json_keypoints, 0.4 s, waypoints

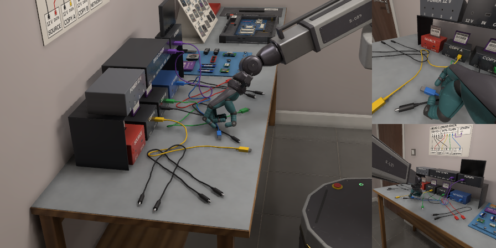R 509 487 21, -23 44 -87, 92 39 -4, 11, tips 17 26 104, 17 69 105, 6 36 87, -8 32 78, -18 32 70. Base. Camera 2 1821 777, 38 -80 -46, -91 -41 -4
{"arm": {"points": [535.8, 434.8, 125.4, 494.2, 480.9, 21.5, 523.1, 493.2, 20.2], "thumb": [17.3, 26.3, 104.3], "index": [17.4, 69.4, 105.5], "middle": [6.3, 36.0, 86.6], "ring": [-8.5, 31.7, 77.6], "little": [-18.4, 32.4, 70.0]}, "base": [0.0, 0.0, 0.000]}

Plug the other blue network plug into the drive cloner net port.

{"arm": {"points": [539.7, 440.7, 100.6, 498.6, 487.1, -3.4, 527.6, 499.1, -4.7], "thumb": [17.3, 26.2, 104.3], "index": [17.5, 69.9, 105.3], "middle": [6.2, 35.5, 86.8], "ring": [-8.4, 31.4, 76.6], "little": [-17.7, 32.6, 70.3]}}
